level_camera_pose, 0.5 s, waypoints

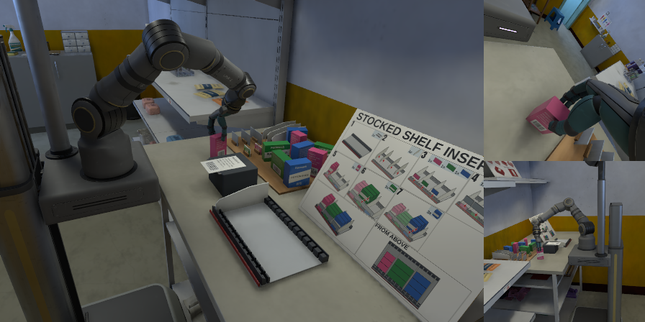R -72 411 1029, 2 100 -3, -72 3 69, 36, tips 13 14 104, 18 63 105, 4 63 105. Base. Camera 495, 1 44 90, 100 -3 0
R482603507502600497428503569036t500500500i500500500m500500500 B500500500

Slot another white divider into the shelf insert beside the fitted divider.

R482599508502600497428503569042t500498500i500503500m500503500
